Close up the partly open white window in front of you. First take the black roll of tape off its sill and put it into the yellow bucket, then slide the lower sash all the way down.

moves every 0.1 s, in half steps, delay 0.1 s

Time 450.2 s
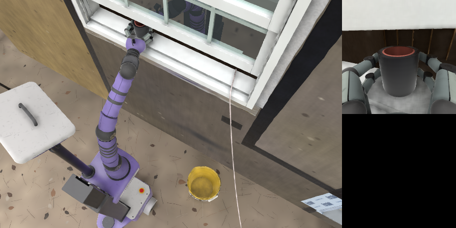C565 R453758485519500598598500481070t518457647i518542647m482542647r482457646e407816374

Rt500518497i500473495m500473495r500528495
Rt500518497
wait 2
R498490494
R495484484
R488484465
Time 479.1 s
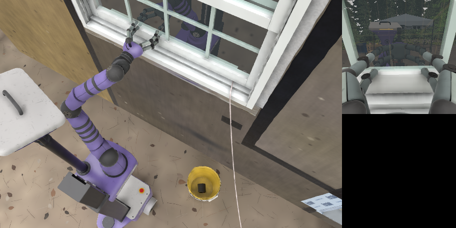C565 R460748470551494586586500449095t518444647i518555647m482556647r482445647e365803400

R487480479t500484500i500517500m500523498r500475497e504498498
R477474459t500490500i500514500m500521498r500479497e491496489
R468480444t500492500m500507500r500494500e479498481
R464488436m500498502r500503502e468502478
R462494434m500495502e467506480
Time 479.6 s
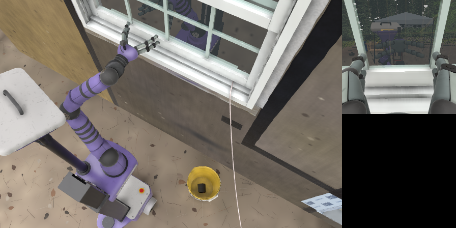C565 R455744461551496586586500449126t518427647i518574647m482578645r482421645e364803397

R464498436m500497501e469506482
R473500450e475506486
R480500467
R491500485r500501500
hold
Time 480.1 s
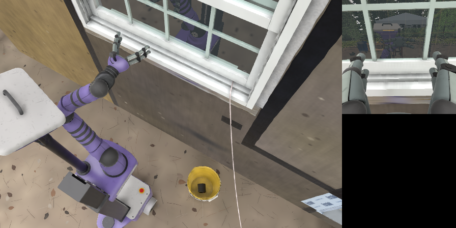C565 R447743448551496586586500449126t518425647i518574647m482574647r482425646e356804393

hold
hold
hold
hold
hold
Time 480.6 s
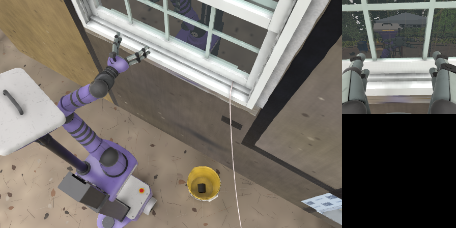C565 R447743448551496586586500449126t518426647i518574647m482574647r482426647e356804393

hold
hold
hold
hold
hold
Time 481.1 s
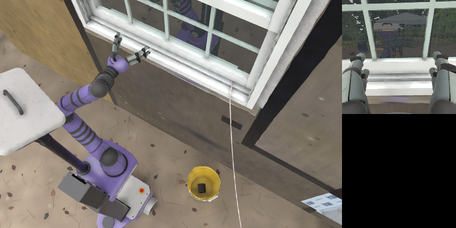C565 R447743448551496586586500449126t518426647i518574647m482574647r482426647e356804393

done
